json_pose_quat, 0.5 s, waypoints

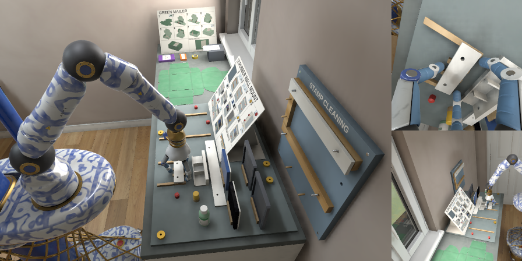R 467 109 35, -4 0 -100, 100 1 -4, 81, tips 0 -36 147, 47 28 146, -47 28 147. Base. Camera 514 -517 801, 3 74 -67, 100 -8 -4
{"arm": {"position": [0.467, 0.109, 0.035], "rotation": [0.012, -0.705, -0.709, 0.015], "gripper": 0.081, "thumb": [0.000, -0.036, 0.147], "index": [0.047, 0.028, 0.146], "middle": [-0.047, 0.028, 0.147]}, "base": [0.000, 0.000, 0.000]}

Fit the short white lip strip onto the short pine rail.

{"arm": {"position": [0.467, 0.109, 0.033], "rotation": [0.011, -0.705, -0.709, 0.014], "gripper": 0.071, "thumb": [0.000, -0.030, 0.148], "index": [0.043, 0.026, 0.146], "middle": [-0.044, 0.026, 0.146]}}
